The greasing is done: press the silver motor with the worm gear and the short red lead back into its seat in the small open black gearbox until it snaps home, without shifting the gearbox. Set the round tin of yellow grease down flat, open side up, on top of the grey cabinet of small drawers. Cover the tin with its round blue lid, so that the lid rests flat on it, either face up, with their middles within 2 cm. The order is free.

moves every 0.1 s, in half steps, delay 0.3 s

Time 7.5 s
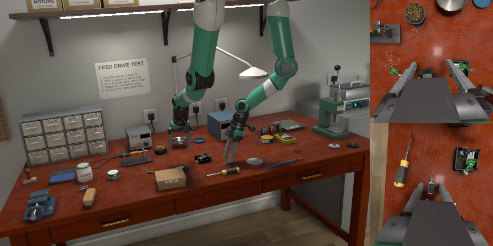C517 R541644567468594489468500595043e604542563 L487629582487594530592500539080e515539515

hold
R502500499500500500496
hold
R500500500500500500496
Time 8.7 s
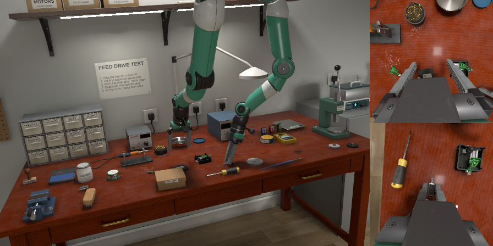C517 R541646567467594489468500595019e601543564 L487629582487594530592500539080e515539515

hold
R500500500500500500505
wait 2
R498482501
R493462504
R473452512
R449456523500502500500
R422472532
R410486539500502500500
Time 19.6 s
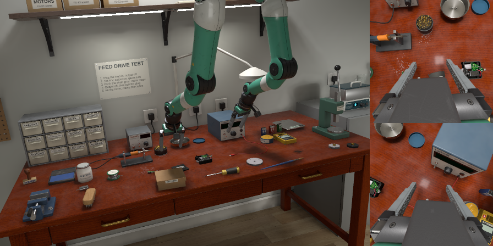C517 R557625620471588538580500560080e597541548 L478628579485588545595500532080e515541507

B521497444
B524497436
L499500503502500499500 B526496429
L500500500 B527496424
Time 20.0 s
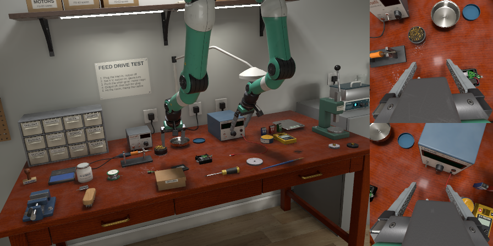C517 R564625624476588541586500551080e595541548 L480628592490588547598500520080e509541515

B528495422
B528495423
B528496425
B526496429
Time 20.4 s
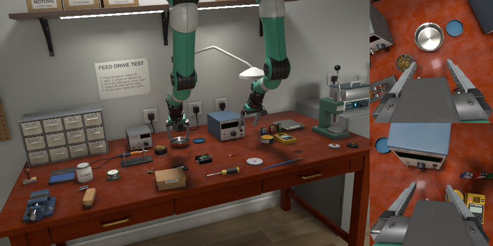C517 R577625629485588546595500531080e591541548 L488628616501587548600500499080e500541533

B524496435
B521497443
B517498452
B513499463
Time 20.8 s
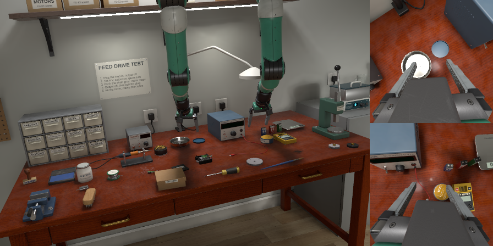C517 R591625632495588548600500509080e587541549 L502628638511587547597500477080e495541555

B509499475
B505499487
hold
hold
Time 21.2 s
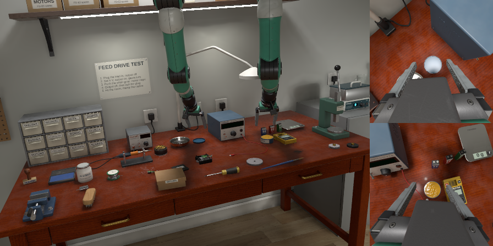C517 R600625632502588548600500496080e584541550 L512628650518587545593500464080e495541570

hold
hold
hold
R500506500 L500506500e500506500
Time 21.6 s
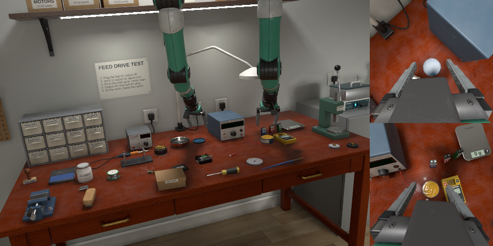C517 R601625631503588548600500495080e584541551 L513628651518587545593500463080e495541572

R500520500e500520500 L500520500e500520500
R500538500e500536500 L500538500e500536500
R500550500e501548502 L500550500e501546502
R500552500e500550500 L500552500e501550502
R500544500e499548498 L500542500e501548497
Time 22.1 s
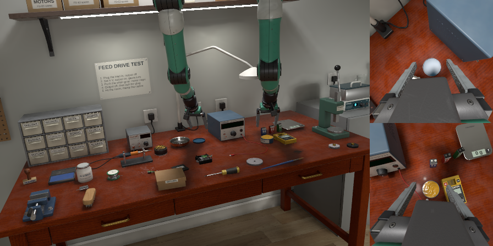C517 R601626631503588548600500495080e584542551 L513629651518587545593500463080e495542572

R500526500e499532498 L500526500e500534496
hold
hold
hold
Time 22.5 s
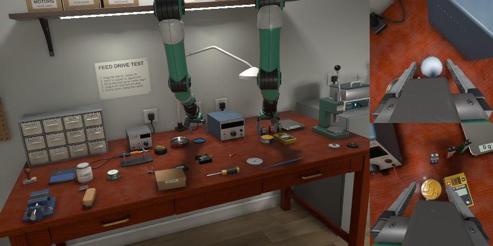C517 R601636631503588548600500495080e584551551 L513639651518587545593500463080e495551572

hold
R501508497500508500497 L498512496498500501500
R501516493498514501500 L497522495
R501528493497514499500 L497528495496500502500
R500536496499510498500 L498528496
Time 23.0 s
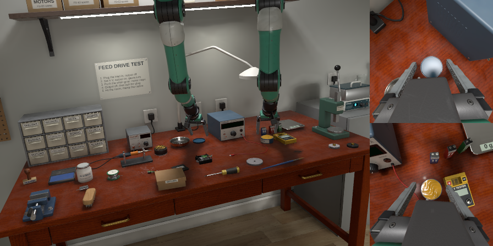C517 R601637631503588548600500494080e584553551 L513640651518587545593500463080e495553572

R499538498 L499524498
R499534498500502500497 L500518500500500500497
R500524500 L500512500
R500514500500500500497 L500508500500500500497
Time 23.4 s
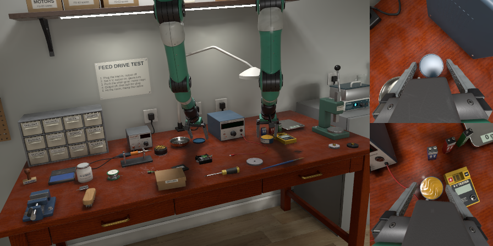C517 R601642630507588547599500486077e586553552 L513645650518588543593500463080e495552575

L499506498500500500497
R500502500500500500497
L500502500500500500497
R500500500500500500497
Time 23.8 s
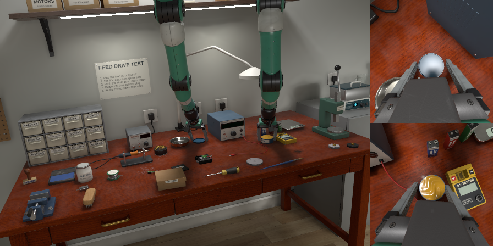C517 R601646630507588547599500486071e587554554 L513647650518588544593500463076e496551578

L501500502500500500497
R500500500500500500497
L500500500500500500497
hold
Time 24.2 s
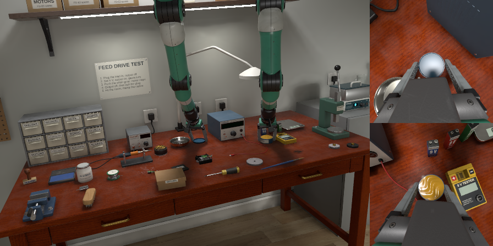C517 R601646630507588547599500486065e587554554 L513647650518588543593500463069e496550579

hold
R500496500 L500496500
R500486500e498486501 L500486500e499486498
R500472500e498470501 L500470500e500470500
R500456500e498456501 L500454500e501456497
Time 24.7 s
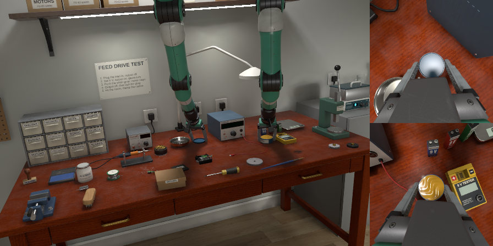C517 R601646630507588547599500486065e587554554 L513647650518588543593500463069e496550579

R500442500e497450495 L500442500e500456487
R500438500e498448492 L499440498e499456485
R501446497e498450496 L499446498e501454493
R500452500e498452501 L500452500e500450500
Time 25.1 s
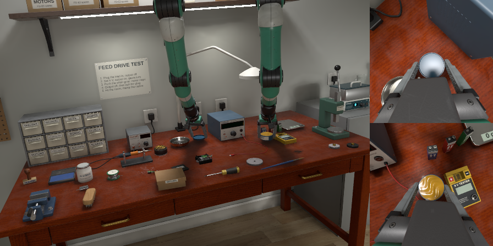C517 R601640630507588547599500486065e587550554 L513641650518588544593500463069e496546578

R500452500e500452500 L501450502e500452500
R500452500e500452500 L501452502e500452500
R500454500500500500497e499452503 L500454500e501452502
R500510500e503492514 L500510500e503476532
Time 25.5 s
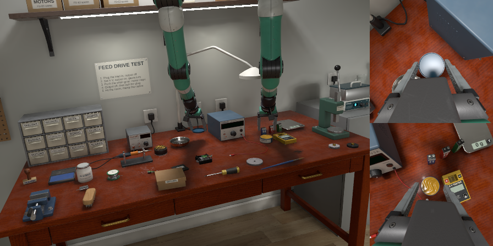C517 R601630630507588547599500486065e586540553 L513631650518588543593500463069e495538577

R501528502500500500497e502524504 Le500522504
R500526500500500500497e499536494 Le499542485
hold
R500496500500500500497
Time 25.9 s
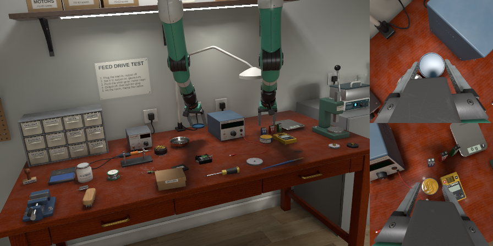C517 R601627630507588547599500486058e586533554 L513627650518588543593500463069e496530578

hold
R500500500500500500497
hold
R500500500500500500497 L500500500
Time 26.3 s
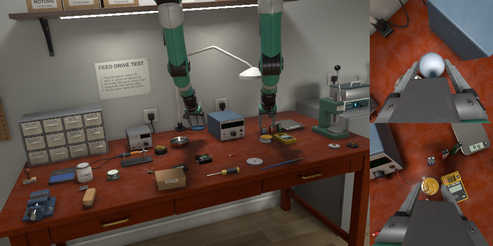C517 R601628630507588547599500486053e586537553 L513629650518588543593500463069e495535576

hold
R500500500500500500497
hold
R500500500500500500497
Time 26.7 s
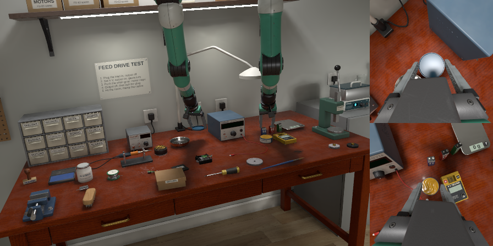C517 R601628630507588547599500486047e586537553 L513629650518588543593500463069e496535577

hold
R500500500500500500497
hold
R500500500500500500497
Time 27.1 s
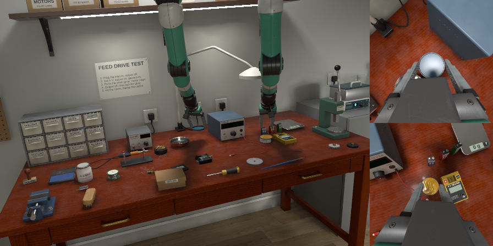C517 R601628630507588547599500486041e586537553 L513629650518588543593500463069e495535577

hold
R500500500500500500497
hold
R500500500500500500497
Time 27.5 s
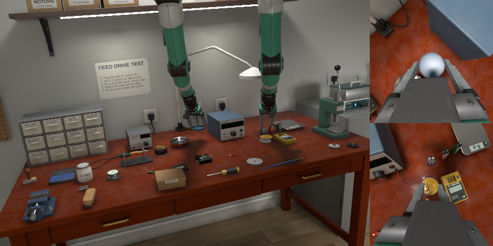C517 R601628630507588547599500486035e586537553 L513629650518588543593500463069e495535577

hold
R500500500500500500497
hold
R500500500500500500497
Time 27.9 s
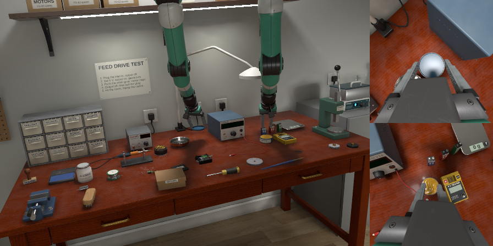C517 R601628630507588547599500486029e586537553 L513629650518588543593500463069e495535577

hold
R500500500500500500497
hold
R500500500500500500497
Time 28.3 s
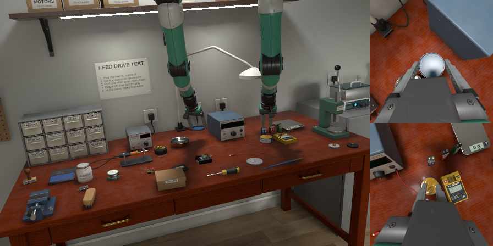C517 R601628630507588547599500486023e586537553 L513629650518588543593500463069e495535577

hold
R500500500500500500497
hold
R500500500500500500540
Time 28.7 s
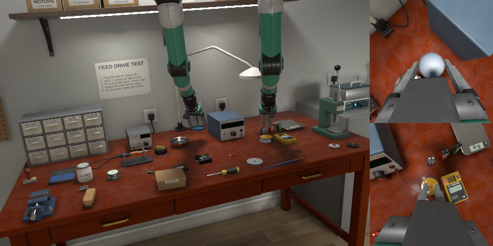C517 R601628630507588547599500486017e586537553 L513629650518588543593500463069e495535577

R498506501500500500540
R499520503500500500540
R497530504500500500540
R498536505500500500540
R497536504500500500529
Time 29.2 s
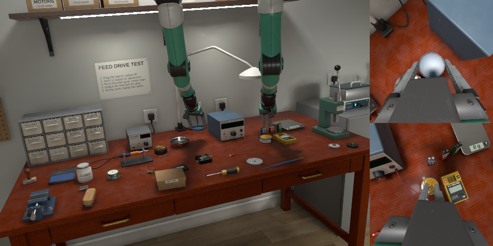C517 R601628630507588547599500486014e586537553 L513629650518588543593500463069e495535577

R497534504
R498524501
hold
R500504500
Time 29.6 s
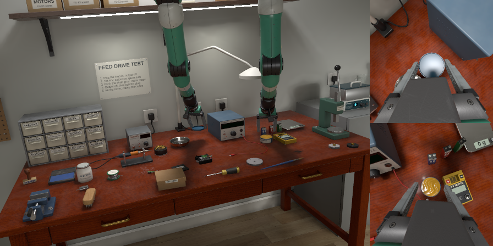C517 R601634631507588547599500486075e588538558 L513629650518588544593500463069e495535577

hold
hold
R500502500
R500512500
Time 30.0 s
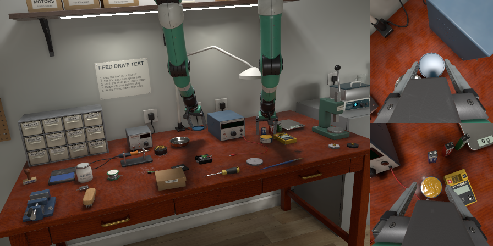C517 R600637631507588547599500486076e588539561 L513629650518588543593500463069e495535577

R499524503
R499530503499500503500
R499532503
R501528502
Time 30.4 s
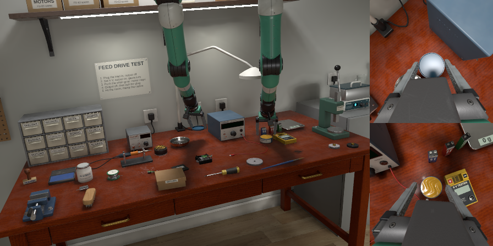C517 R600639631507588547599500486076e588539561 L513629650518588543593500463069e495535577

R501524502500500500496
R500518500
R500512500
R500506500500500500496
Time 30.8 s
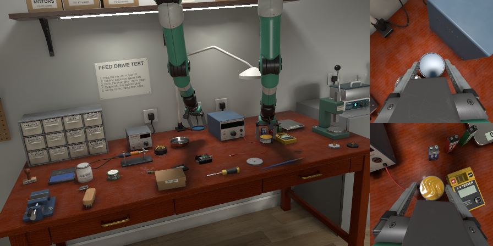C517 R600644632506588547599501486076e589539568 L513629650518588544593500463069e495535577

hold
R499500498500500500496
R500500500
R500500500500500500496
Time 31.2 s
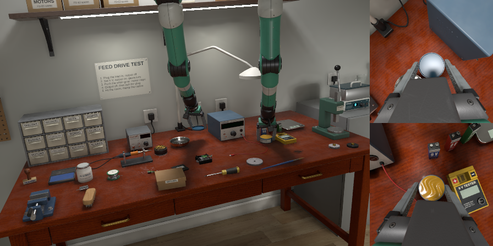C517 R600646632506588547599500486068e590539572 L513629650518588544593500463069e495535577

hold
hold
R500496500e500496500 L500496500e500496500
R500482500e500482500 L500482500e500482500
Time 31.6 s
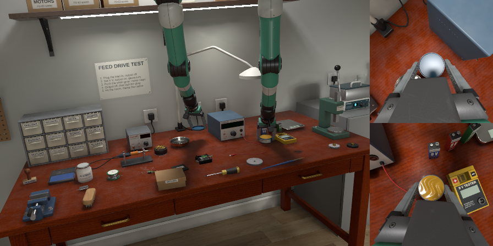C517 R600646632506588547599501486064e590539572 L513629650518588543593500463069e495535577

R500464500e499464498 L500464500e499466498
R500448500e498454492 L500448500e499456494
R500440500e497450486 L500442500e500454491
R500444500e499450489 L500446500e500452496
R500456500e502450508 L500458500e501448506
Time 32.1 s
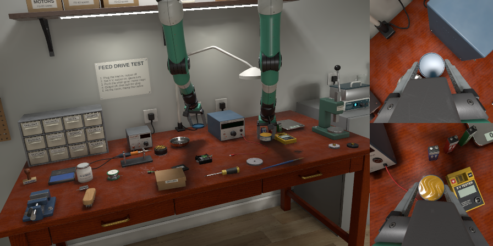C517 R600643632506588547599501486064e590537572 L513626650518588544593500463069e495532576

R500476500e502466517 L500476500e501462511
hold
hold
hold
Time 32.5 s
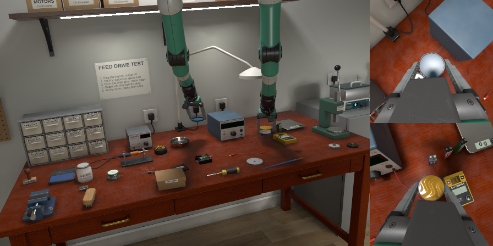C517 R600633632506588547599501486064e590528570 L513615650518588544593500463069e495523576

hold
R492492506500496500500 L496494509500498500500
R483484511503492501500 L491486521502494499500
R468470521504486500500 L480472540502490499500
R455458526505482502500 L474462553502486499500
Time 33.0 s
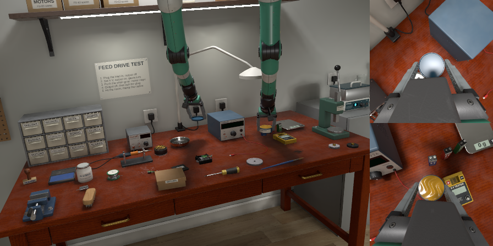C517 R600633632506588547599501486064e590525572 L513615650518588543593500463069e495521577

R442444531508478502500 L464454564502484499500
R436436529508476502500 L459450567504482500500
R433430522508476502500 L454446567504480500500
R434424517508476502500 L453444566504480500500
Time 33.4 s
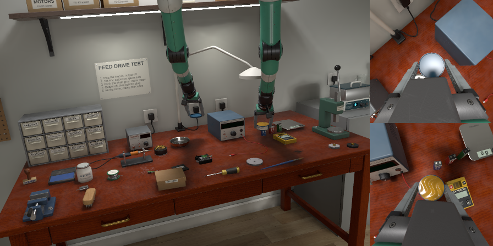C517 R596628635503587548600501493064e590525568 L510611656516588545595500468069e495520579

R435420510510476502500 L448442564504478500500
R437416504510476502500 L445440563504478500500
R437410497510478502500 L442438558504478500500
R440406493508480502500 L441438556504478500500
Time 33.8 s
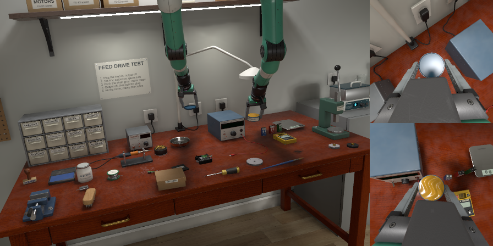C517 R584616640494585552600502508064e591525560 L502601668511587549598500479069e493518585

R443402487508480502500 L440436552505478502500
R448400482508482502500 L436436550505478502500
R455402479509482504500 L438436544505478502500
R461408478509486504500 L441442538504478500500
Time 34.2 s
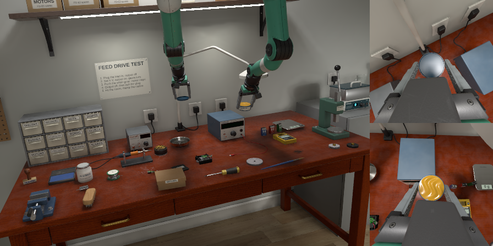C517 R573600640486582555598501522064e595523552 L492590679504585552600500493069e491515591

R471426479508488502500 L452452530504482500500
R480448483505492502500 L466468521503488501500
R489472492 L481482510
R496488497
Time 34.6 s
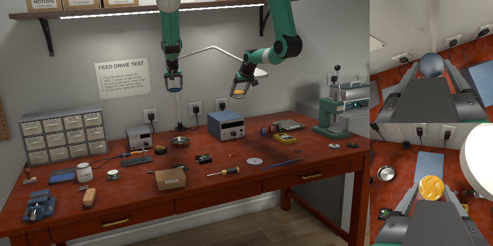C517 R564582636479579557594501533064e601520546 L481579688496584555600500507069e488511596

hold
hold
hold
B500502500
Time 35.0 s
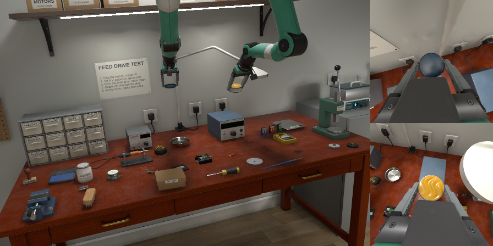C517 R561575634476578558593501536064e604519544 L477574691493583555599500512069e487510597

B499506500
B498513500
B498520501
B497528501
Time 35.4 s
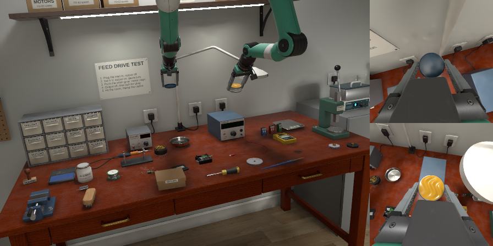C517 R561575634476578558593501536064e604519544 L476574691493583555599500512069e487510597

B496534501
B496540501
B496546502
B495552502
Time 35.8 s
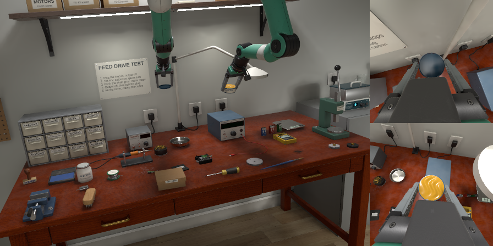C517 R552575631476578558593501536064e596519542 L467574687493583555599500512069e479510595

B494556502
B494560502
B494564502
B493567502
